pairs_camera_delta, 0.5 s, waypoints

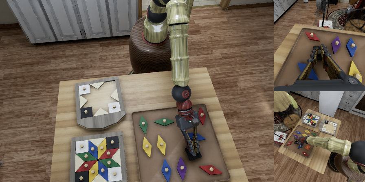R 262 267 985, 26 94 23, -93 31 -19, 13. Base. Camera 1025, -1 -54 -84

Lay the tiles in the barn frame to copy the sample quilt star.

position x=-64 y=-77 z=-13 rotation rx=-2.5 ry=+1.4 rz=+0.4 grip=-13 | base forward=+0 left=+0 turn_left=+0.0
